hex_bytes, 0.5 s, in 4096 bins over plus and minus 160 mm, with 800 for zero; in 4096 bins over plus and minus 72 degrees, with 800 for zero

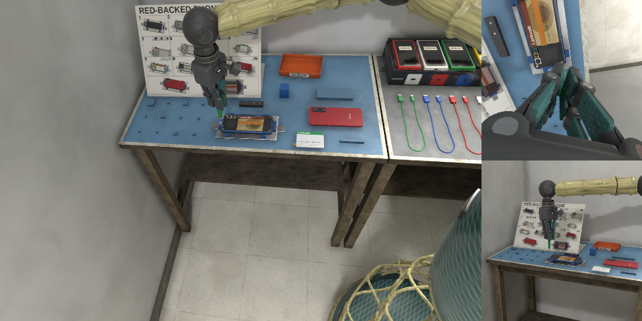R -127 622 670, 1 100 0, -56 1 -83, 6. Base. Camera 1585, -8 81 59, 100 9 0

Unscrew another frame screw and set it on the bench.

8068018007FC806E28FFF800800800
